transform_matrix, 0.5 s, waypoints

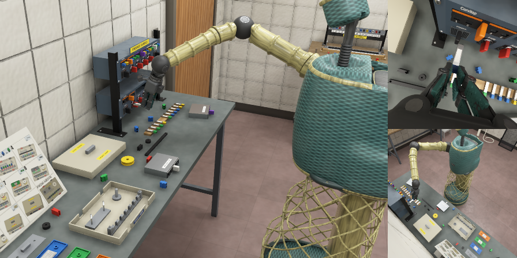R 918 19 1039, 33 0 -95, 1 -100 1, 12. Base. Camera 83 1638 1851, 30 -83 -46, -93 -36 4
matrix: 0.945 0.012 0.326 0.918 0.014 -1.000 -0.003 0.019 0.326 0.007 -0.945 1.039; gripper: 0.012
base: 0.000 0.000 0.000

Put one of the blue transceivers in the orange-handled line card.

matrix: 0.941 0.011 0.337 0.953 0.013 -1.000 -0.004 0.043 0.337 0.008 -0.941 1.052; gripper: 0.000
